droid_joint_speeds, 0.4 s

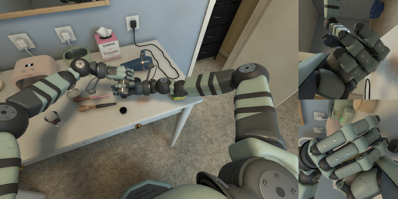R joints 97 47 51 101 -29 -20 48, 519 -31 134, -11 91 41, 63 38 -67, 4, tips 18 29 100, 18 51 103, 4 41 102, -11 46 100. L joints 99 6 47 52 -38 -52 -96, 567 -110 109, 21 -63 -75, 57 70 -43, 0, tips 15 -35 99, 17 -51 102, 4 -35 101, -11 -47 102. Torso joints 576. Camera 125 -28 541, 57 -22 -80, -36 -93 0

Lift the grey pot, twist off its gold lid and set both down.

[0.06, 0.01, -0.02, 0.04, 0.07, 0.05, 0.00, 1.00, 0.000, 0.000, 0.000, 0.000, 0.000, 0.000, 0.000, 0.000, 0.000, 0.000, 0.000, 0.000, 0.08, 0.00, -0.08, 0.09, 0.03, 0.10, 0.00, 1.00, 0.000, 0.000, 0.000, 0.000, 0.000, 0.000, 0.000, 0.000, 0.000, 0.000, 0.000, 0.000, 0.000]
